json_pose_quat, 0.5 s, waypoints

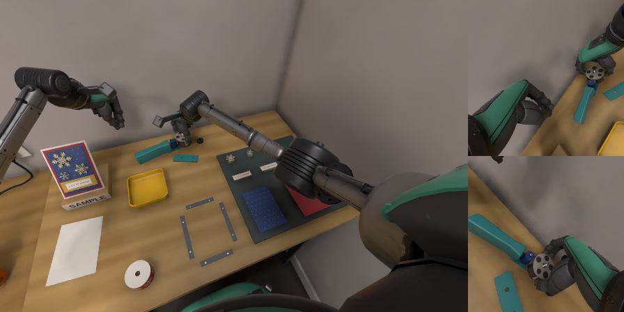R 665 -68 40, 1 0 -100, 97 25 1, 50, tips 15 13 124, 24 78 125, 6 77 125, -10 40 66, -22 39 59. L 660 113 150, -1 0 -100, -92 40 1, 0, tips 15 -43 124, 24 -51 126, 6 -53 125, -10 -41 60, -21 -40 54. Base. Camera 110 -30 557, 59 -26 -76, -37 -93 3
{"right": {"position": [0.665, -0.068, 0.040], "rotation": [0.003, 0.612, 0.791, 0.005], "gripper": 0.050, "thumb": [0.015, 0.013, 0.124], "index": [0.024, 0.078, 0.125], "middle": [0.006, 0.077, 0.125], "ring": [-0.010, 0.040, 0.066], "little": [-0.022, 0.039, 0.059]}, "left": {"position": [0.660, 0.113, 0.150], "rotation": [0.005, 0.550, -0.835, 0.000], "gripper": 0.000, "thumb": [0.015, -0.043, 0.124], "index": [0.024, -0.051, 0.126], "middle": [0.006, -0.053, 0.125], "ring": [-0.010, -0.041, 0.060], "little": [-0.021, -0.040, 0.054]}, "base": [0.000, 0.000, 0.000]}

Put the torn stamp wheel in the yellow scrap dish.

{"right": {"position": [0.665, -0.068, 0.048], "gripper": 0.031, "thumb": [0.016, 0.029, 0.122], "index": [0.023, 0.069, 0.124], "middle": [0.006, 0.070, 0.123], "ring": [-0.010, 0.040, 0.061], "little": [-0.020, 0.040, 0.055]}, "left": {"thumb": [0.016, -0.047, 0.123], "index": [0.023, -0.048, 0.125], "middle": [0.006, -0.052, 0.125]}}
